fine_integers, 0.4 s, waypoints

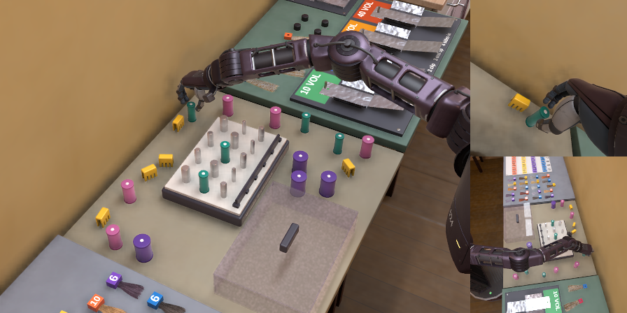R 661 -470 57, 14 -10 -98, 82 -54 17, 29, tips 12 18 105, 20 60 105, 5 60 106, -8 34 56, -18 33 50. Base. Camera 492 725 1049, 4 -71 -70, -100 -4 -1
66123,-46999,5668,26268,14152,1197,2937,1209,1805,10476,1990,6017,10539,504,5987,10569,-803,3398,5566,-1781,3267,4976,0,0,0

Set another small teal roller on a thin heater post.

66132,-46990,4700,26262,14152,1202,1287,1276,2500,10431,1992,5117,10544,504,5132,10577,-805,3406,5525,-1747,3293,4892,-3,-14,0
